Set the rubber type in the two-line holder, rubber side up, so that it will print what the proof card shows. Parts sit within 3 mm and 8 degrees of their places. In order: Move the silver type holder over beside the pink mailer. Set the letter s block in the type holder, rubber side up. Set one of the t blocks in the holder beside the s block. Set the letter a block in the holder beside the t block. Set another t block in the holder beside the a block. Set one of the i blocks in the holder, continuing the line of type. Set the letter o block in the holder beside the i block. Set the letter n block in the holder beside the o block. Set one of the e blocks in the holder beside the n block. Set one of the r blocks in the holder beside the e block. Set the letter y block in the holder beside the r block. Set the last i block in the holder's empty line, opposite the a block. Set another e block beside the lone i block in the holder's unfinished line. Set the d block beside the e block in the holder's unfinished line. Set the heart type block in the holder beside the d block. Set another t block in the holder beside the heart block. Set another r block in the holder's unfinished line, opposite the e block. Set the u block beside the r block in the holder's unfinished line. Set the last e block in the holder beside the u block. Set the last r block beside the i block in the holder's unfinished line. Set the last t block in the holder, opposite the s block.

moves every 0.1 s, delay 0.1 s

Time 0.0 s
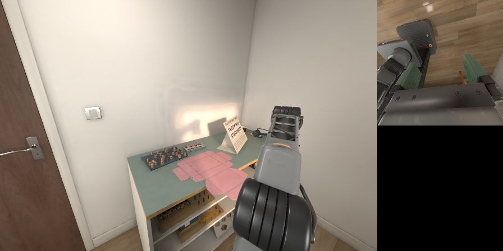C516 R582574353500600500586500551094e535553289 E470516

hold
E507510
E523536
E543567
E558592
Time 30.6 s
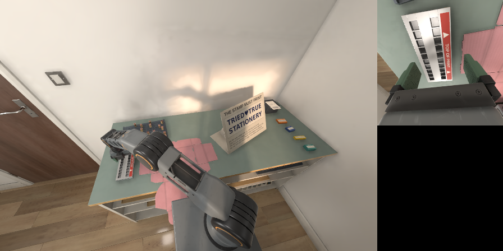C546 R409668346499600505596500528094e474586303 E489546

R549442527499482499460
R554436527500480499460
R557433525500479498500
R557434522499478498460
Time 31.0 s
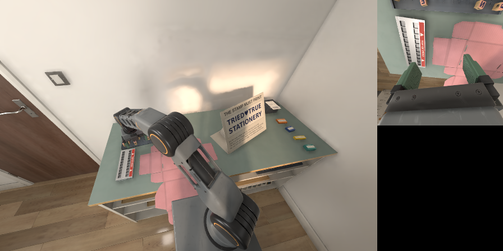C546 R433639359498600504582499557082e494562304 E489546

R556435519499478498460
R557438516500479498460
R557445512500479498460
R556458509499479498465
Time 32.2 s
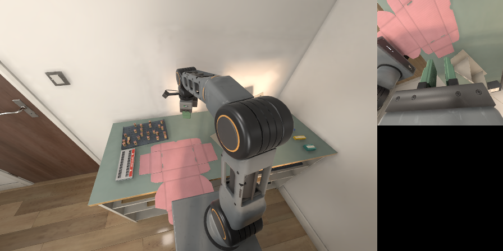C546 R501604365499600502503498600020e528541287 E489546

R545500485499479499500
R542500484500480499500
R535500485500482499500
R526500487499486499500
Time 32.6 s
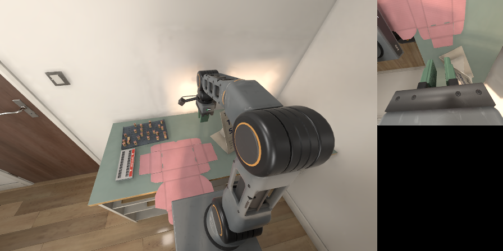C546 R521604358500600501470499595020e535538277 E489546

R517500491499491499500
R509500495500495500500
R504500498500498500500
hold
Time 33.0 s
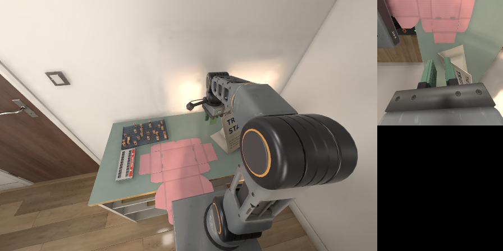C546 R526604355500600500461500592020e536538273 E489546

hold
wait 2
R499500500
hold
hold
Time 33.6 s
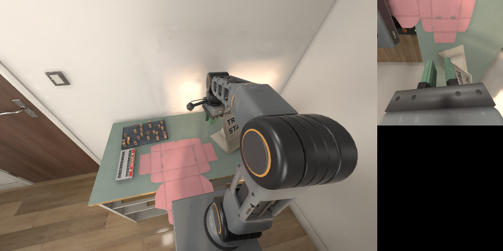C546 R526604355500600500461500592020e536538274 E489546

hold
B500500499
B498500495
B495500489
R500500500 B492500482
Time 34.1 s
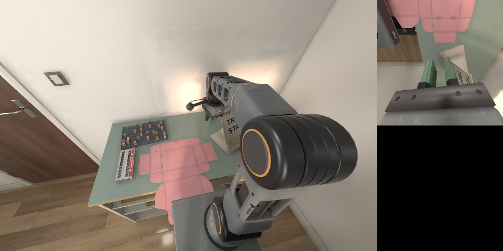C546 R526604355500600500461500592020e536538273 E489546

B489500476
B487500470
R501500499 B485501464
B482501459
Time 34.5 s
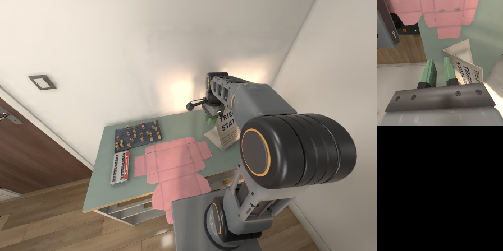C546 R526604356500600500461500592020e536538274 E489546

B479501455
B477501451
B475501444
B473502439
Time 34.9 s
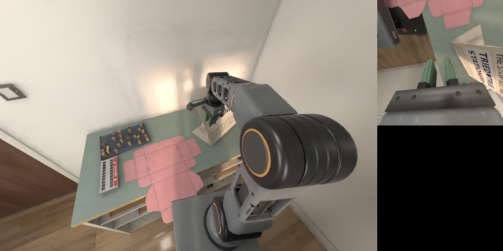C546 R526604355500600500461500592020e536538274 E489546

B471502434
R501500500 B469502432
B467502429
B466503425
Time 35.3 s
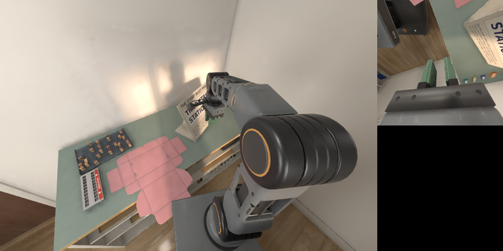C546 R526605356500600500461500592020e535538275 E489546

B465503422
B465503422
B463503421
B462503417
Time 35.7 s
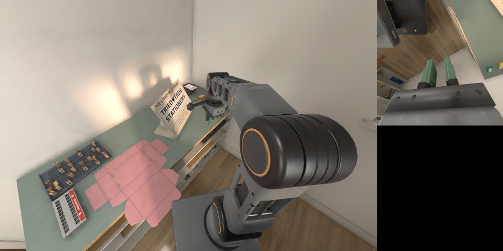C546 R526605356500600500461500592020e536538273 E489546

B462504417
B462504416
B462504418
B462503420
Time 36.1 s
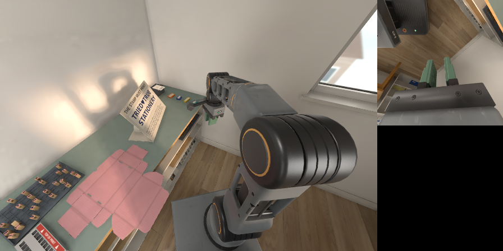C546 R526605356500600500461500592020e535538274 E489546

B461504419
B462504418
B463504419
B464503423
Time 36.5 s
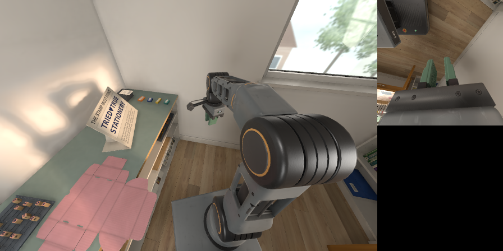C546 R526604356500600500461500592020e534538276 E489546

B465503426
B466503427
B467503429
B469503433
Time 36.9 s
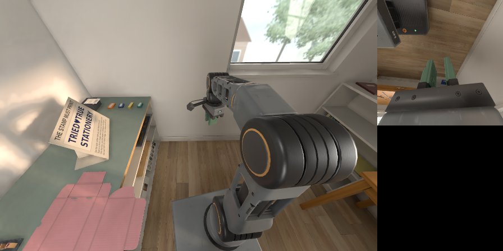C546 R526605356500600500461500592020e535538274 E489546

B471503438
B473503442
B475502448
B477502453
